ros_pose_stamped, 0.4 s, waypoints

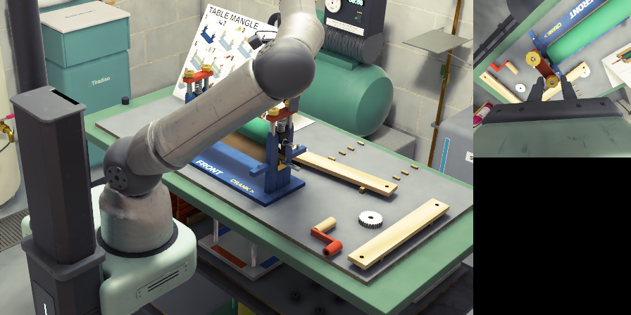R 447 -39 238, 0 0 -100, 50 86 0, 34. Base. Camera -645 -963 904, 62 61 -50, 71 -70 2
pose: {position: {x: 0.4465, y: -0.0393, z: 0.2382}, orientation: {x: -0.260, y: -0.965, z: 0.000, w: 0.002}}
gripper: {position: 0.0335}
base: {forward: 0.0000, left: 0.0000, turn_left: 0.000}

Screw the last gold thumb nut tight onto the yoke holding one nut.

pose: {position: {x: 0.4464, y: -0.0395, z: 0.2385}, orientation: {x: -0.264, y: -0.965, z: 0.000, w: 0.002}}
gripper: {position: 0.0000}
base: {forward: 0.0000, left: -0.0001, turn_left: 0.000}
